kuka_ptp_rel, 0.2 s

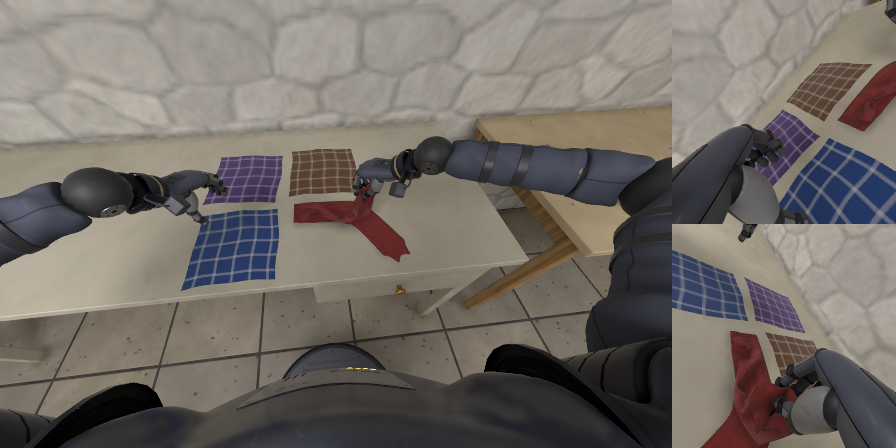R joints 86 52 -100 109 74 -35 14, 538 -122 929, 8 9 -99, 64 75 12, 0, tips 16 48 121, 26 58 126, 4 57 125, -13 51 122, -28 53 109. L joints 78 77 -85 126 55 -48 41, 497 261 972, 13 -5 -99, -93 34 -14, 69, tips 15 -4 124, 21 -89 125, 4 -89 125, -12 -89 122, -27 -90 109. Torso joints 693. Base. Head -5 55. Camera 122 -7 1394, 57 -5 -82, -9 -100 0

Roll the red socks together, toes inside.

R: PTP_REL {A1 -1.75, A2 1.71, A3 -0.25, A4 2.02, A5 -5.34, A6 -0.08, A7 5.06}
L: PTP_REL {A1 0.01, A2 0.01, A3 0.01, A4 0.07, A5 -0.04, A6 -0.05, A7 0.06}
L: GRIP(69.6)
